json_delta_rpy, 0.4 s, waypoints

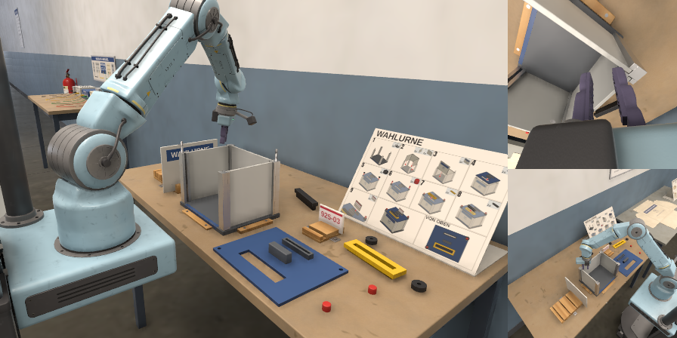R 542 276 1015, -10 10 -99, 69 72 0, 22. Camera -97 -738 1297, 58 76 -31, 80 -60 1

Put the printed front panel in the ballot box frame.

{"arm": {"position": {"x": -28.3, "y": 98.3, "z": -4.2}, "rotation": {"roll": -4.0, "pitch": -4.2, "yaw": 28.9}}}
